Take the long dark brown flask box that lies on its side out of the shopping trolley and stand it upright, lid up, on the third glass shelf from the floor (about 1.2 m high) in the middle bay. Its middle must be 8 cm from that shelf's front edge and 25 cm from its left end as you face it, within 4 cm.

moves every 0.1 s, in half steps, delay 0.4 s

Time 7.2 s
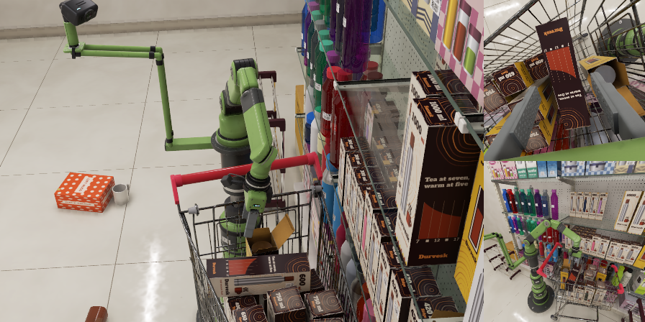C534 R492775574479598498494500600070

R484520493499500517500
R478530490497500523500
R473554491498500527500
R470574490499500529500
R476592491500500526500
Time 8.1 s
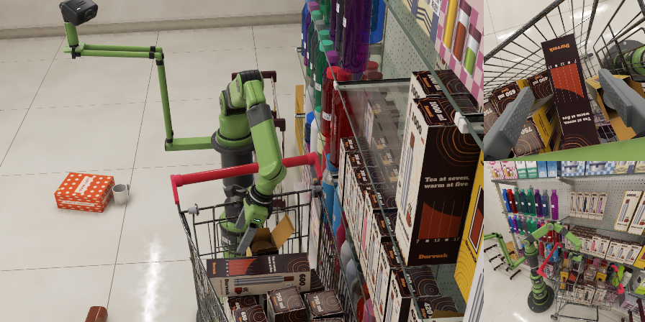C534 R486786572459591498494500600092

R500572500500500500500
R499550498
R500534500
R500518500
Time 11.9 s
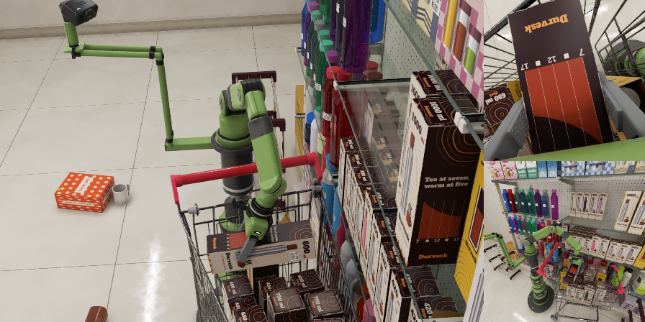C534 R487791572462593498494500600076

R541394517503502463500
R544396518502500461500
R544398518502500461500
R545402517502500461500
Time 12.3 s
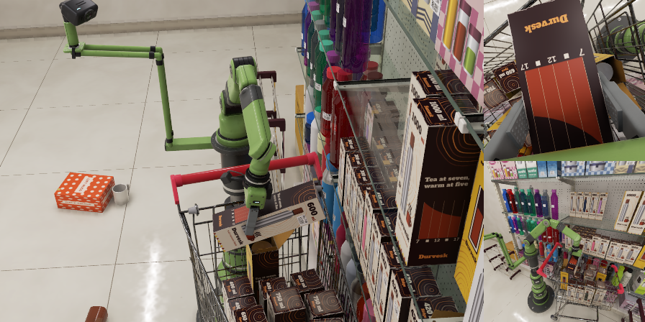C534 R494769575484599499494500600076

R546404518502502461500
R546406518502502461500
R546406518502500461500
R545408519502500461500
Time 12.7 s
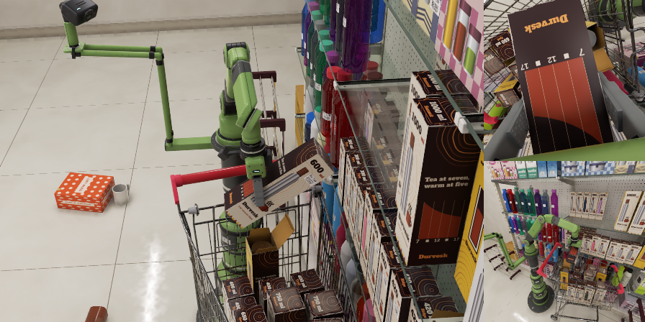C534 R503748578511599500494500600076

R542416519502500466500
R535428516503500470500
R528446511501500476500
R519462507501500483500
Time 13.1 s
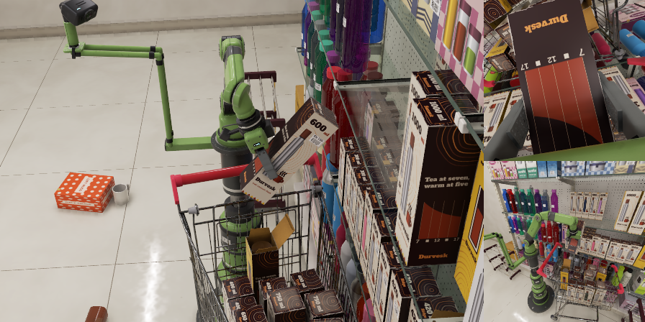C534 R512729582538593501495501600076

R509480504501500490500
R504492502
hold
hold
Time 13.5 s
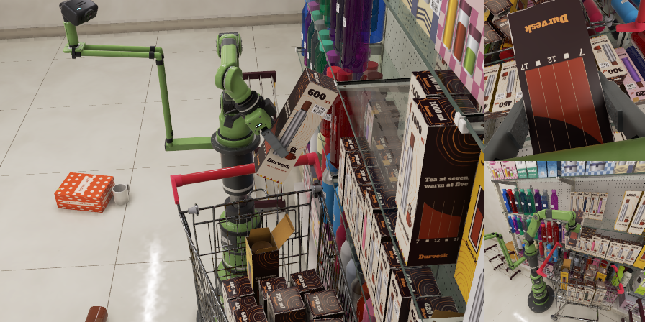C534 R519715585555583502495500600076

R500500500
hold
R500502500
hold
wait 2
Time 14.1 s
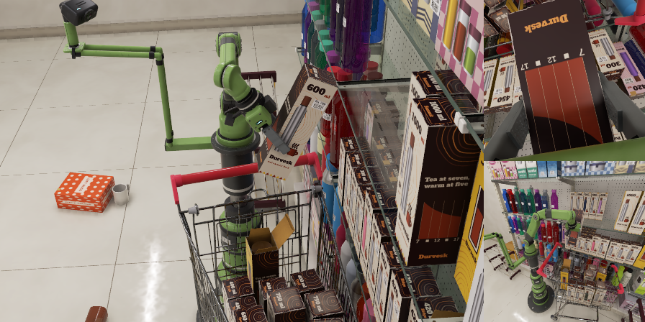C534 R520714586557582503495500600076

R506484501500500493500
R510468501500502488500
R515448502500502481500
R524432504501502476500
R534416505502502468500
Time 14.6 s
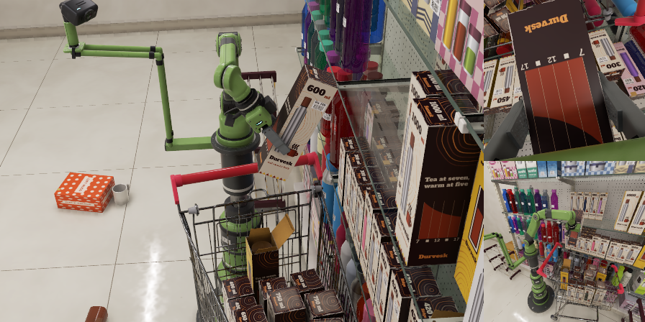C534 R520714586557582503495500600076

R541406505501504464500
R551402506500504465500
R561402507501504467500
R575418508500504474500
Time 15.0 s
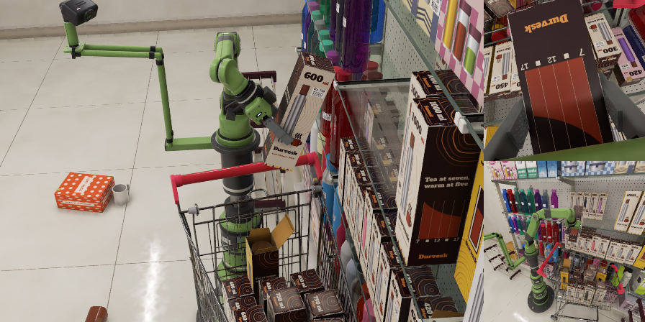C534 R523705586566575502496500600076

R583438505500504481500
R596462507500504488500
R599482505500504496500
R602496506499504498500
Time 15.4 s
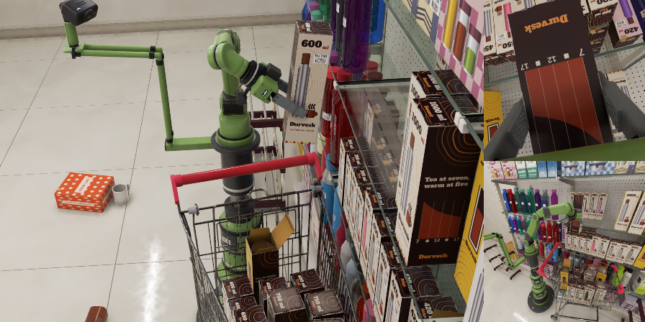C534 R534686587582557501499500600076

R604504504499504498500
R602510506
R599514505500502500500
R588518505500502500500
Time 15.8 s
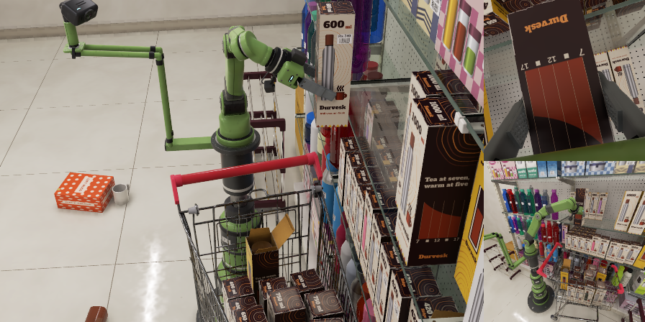C534 R552677589587550499501500600076

R570520504
R542522500
R521522499
R506516499
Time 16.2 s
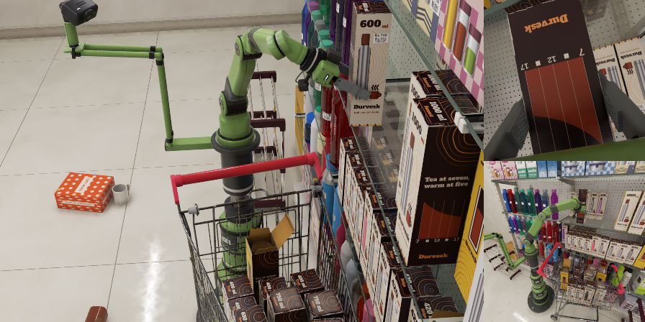C534 R573679590587550497503500600076

R500510500
R498504501
hold
hold
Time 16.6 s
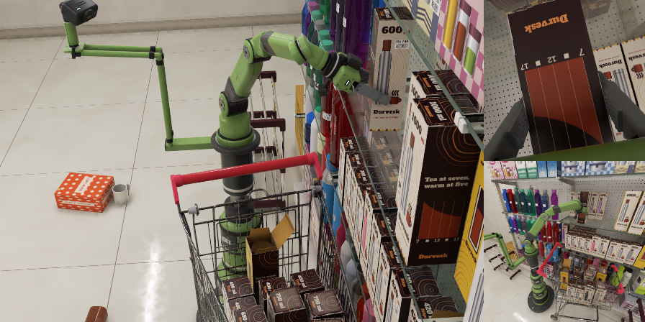C534 R584683590587550497504499600076

R500504500501500502528
hold
hold
hold
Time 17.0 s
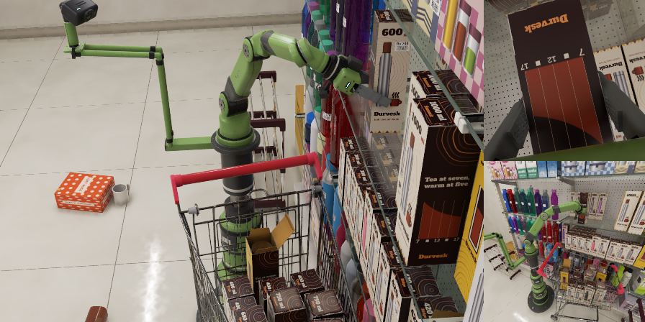C534 R584684591587550497504500600076

hold
hold
R490500499
R472500501
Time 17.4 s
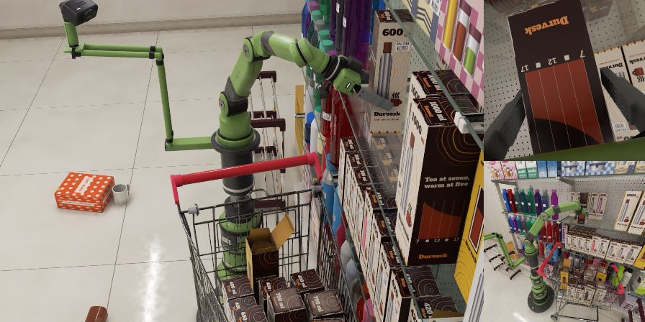C534 R584685591586550497504500600103

R449500501
R428500502
R411500501
R402500501
R402500501
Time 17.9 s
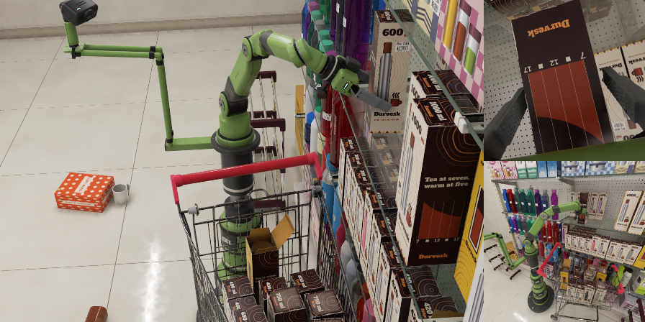C534 R581685590586550497504500600104

R410500499500500500500
R423500498
R442502498
R464502499
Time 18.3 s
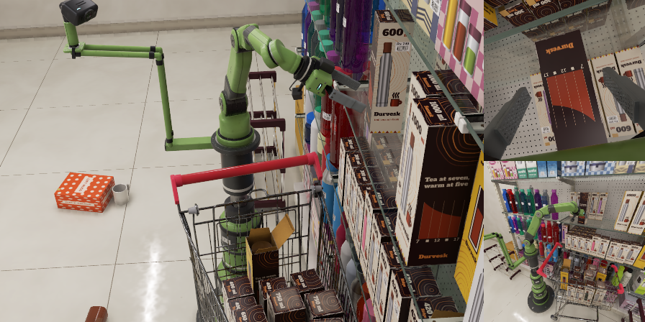C534 R564685591587550497504500600104

R484500500
hold
hold
hold
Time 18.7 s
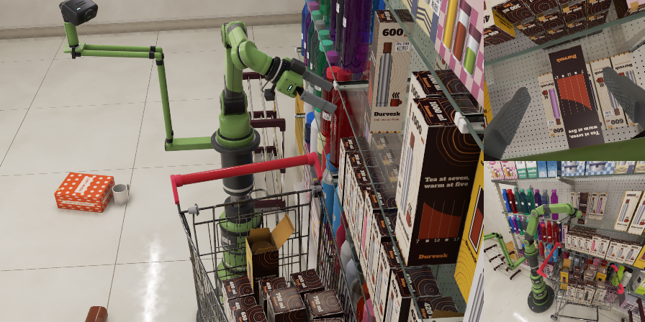C534 R548685590587550496504500600104

hold
hold
hold
hold
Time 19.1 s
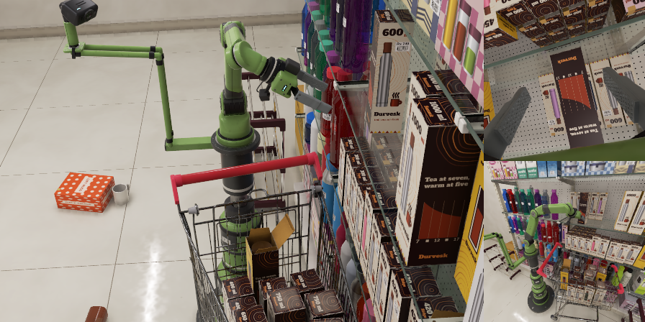C534 R546685591587550497504500600104

hold
hold
hold
hold
